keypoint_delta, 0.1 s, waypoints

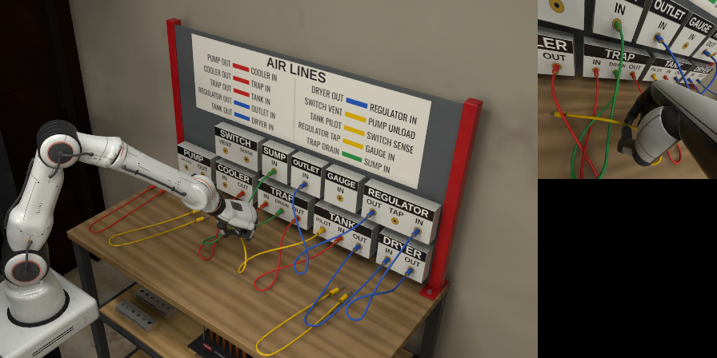R -99 1171 1531, -7 97 23, 96 0 30, 0, tips 25 54 155, 26 76 157, 9 61 96, -14 58 85, -30 57 77. Base. Camera 1251, 0 53 85, 100 0 0

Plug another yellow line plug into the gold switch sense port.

R500485495496500499504500501t501511495i502490494m500501495r500501496l500501497 B500501500
